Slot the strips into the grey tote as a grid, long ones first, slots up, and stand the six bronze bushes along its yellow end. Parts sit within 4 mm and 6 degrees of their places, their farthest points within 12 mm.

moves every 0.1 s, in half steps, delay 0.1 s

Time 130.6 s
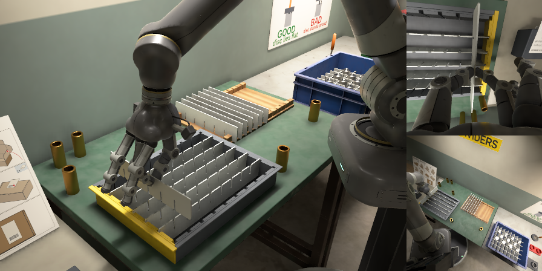C530 R471629423492599490433487427000t500489675i530595676m500508677r470599675e555503447

R502510501
hold
hold
hold
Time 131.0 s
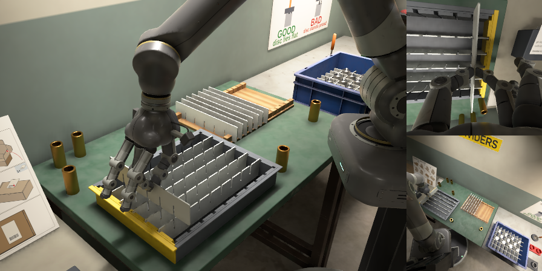C530 R471630423492599490433487427000t500489675i530595676m500508677r470599675e554503447

R499504502499500502500
R499508504
R501514503
R502520501
R500524500
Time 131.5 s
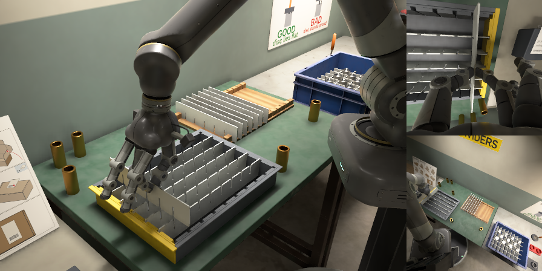C530 R471633423491599489433486427000t500489675i530595676m500508677r470599675e553504447

R500526500
R500526500
R500524500
R499524502
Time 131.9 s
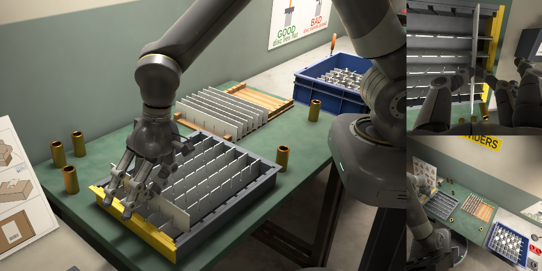C530 R471638423491599489433486427000t500489675i530595676m500508677r470599675e550506447

R499526504
R499524504
R499524502e490510492
R499522504e491508490
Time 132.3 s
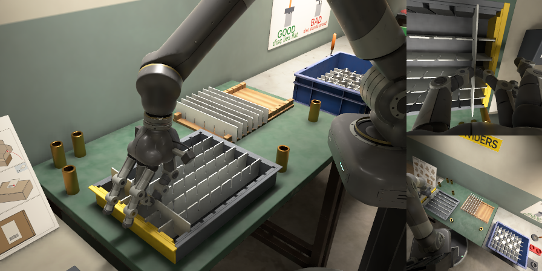C530 R471642423491599489433486427000t500489674i530595676m500508677r470599675e548507446

R497526503502500501500e489508496
R497530503502500501500
R497532503
R497532503
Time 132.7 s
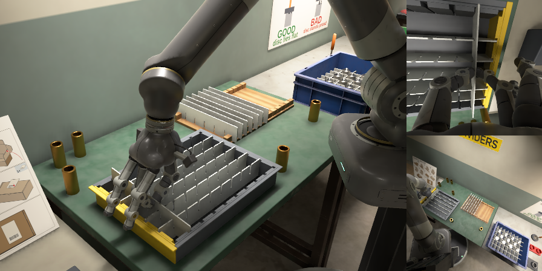C530 R472643423489599490433485427000t500491673i530595676m500510677r470599675e548507446

R495530502501500498500
hold
R496526500
Rt500513494m500472486r500499500
R496522500t500504498m500490496
R496516500t500499500m500501500r500501500
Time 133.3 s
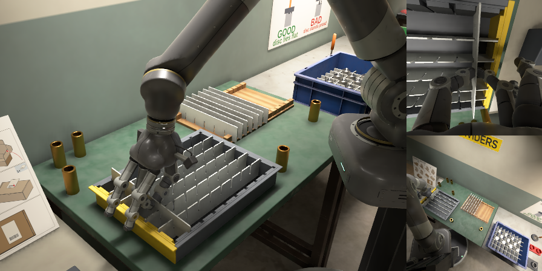C530 R472644423489599490433485427000t500492672i530595676m500510677r470598675e548507446

R496510500t500498500m500502500r500501500
R498496499t500497500m500503500
R498482499t500497500m500503500
R498472499t500488501i500514493m500510500r500512492
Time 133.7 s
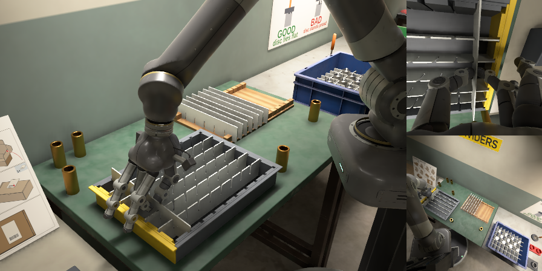C530 R471644423490599490433486427002t500488673i530595676m500513678r470599675e548507446

R495458502t500485502i500520489m500509500r500514491
R486448507t500489502r500515490
R460464519501500498500t500495502i500515490r500515489
R439490529i500512491r500512491
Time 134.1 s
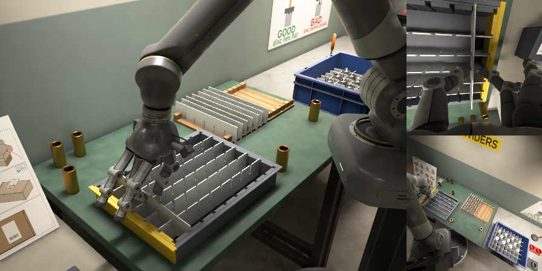C530 R469635424490599490433486427023t500476675i530613666m500522678r470614666e550506447

R436506530501502496500i500509493r500508493
R451508526i500505495
R473514513r500502498
R490522504
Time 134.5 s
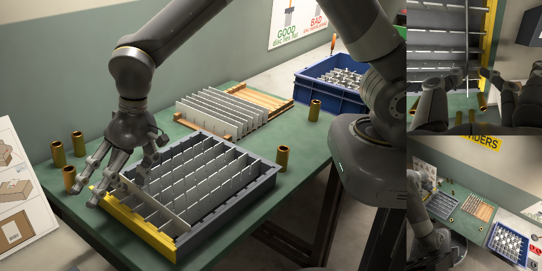C530 R457635430492599491433488427024t500475676i530623658m500522678r470623658e543512448

R498524499
R499526497
R498524495i500501500
R498514495
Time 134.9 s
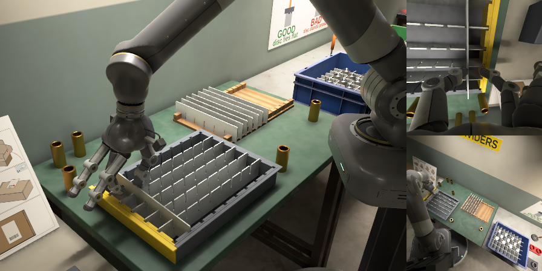C530 R456640431492599491432488427027t500473676i530624657m500522678r470625657e541513448

R500510496t500503500
Rt500504500
hold
Rt500504500
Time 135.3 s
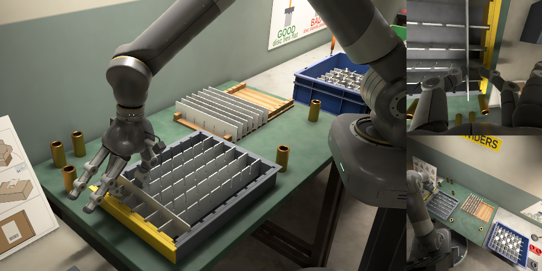C530 R456640431492599492432489427026t500474676i530625657m500522678r470625657e541513448

R498508495
R498500495
R501488492t500504499
R517480479t500505499
R535474462
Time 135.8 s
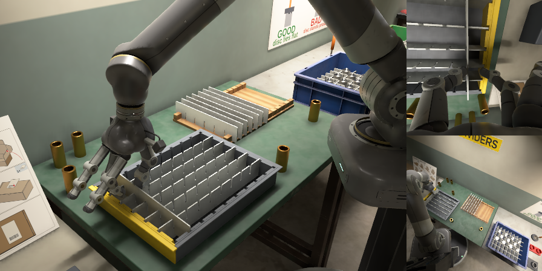C530 R458638430492599491432488427026t500473677i530625657m500522678r470625657e543512448

R550482449t500506498
R556494445t500506498
R552500450t500501499
R543502461t500498500
